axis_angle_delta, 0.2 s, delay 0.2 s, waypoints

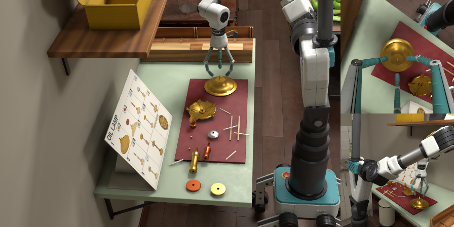R 415 -211 922, 0 0 -100, 0 100 0, 62, tips 0 -37 199, 32 19 199, -32 19 200. Base. Camera 300 1469 2134, 16 -74 -65, -99 -13 -10

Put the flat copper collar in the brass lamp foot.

position: 0.0 -0.1 0.0; rotation: 0.09 0.65 -0.75 0.3; gripper: 6.1; thumb: 0.0 0.0 0.0; index: 0.0 0.0 0.0; middle: 0.0 0.0 -0.1
base: -0.1 3.5 0.2
